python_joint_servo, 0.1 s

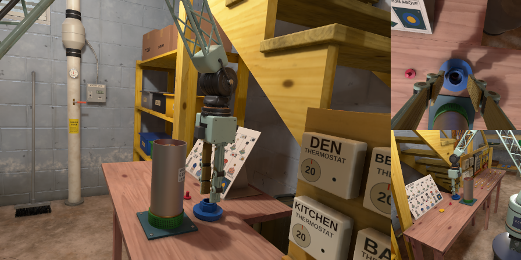R joints 77 30 116 0 34 14, 182 -648 82, 0 0 -100, -100 0 0, 55. Torso joints 14. Camera -472 -287 386, 90 -41 -15, -40 -91 7
arm.servo_j([1.338, 0.522, 2.020, -0.006, 0.598, 0.237])
arm.gripper.move(0.055)
torso.move(0.014)

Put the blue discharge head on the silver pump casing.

arm.servo_j([1.337, 0.538, 2.032, -0.005, 0.569, 0.238])
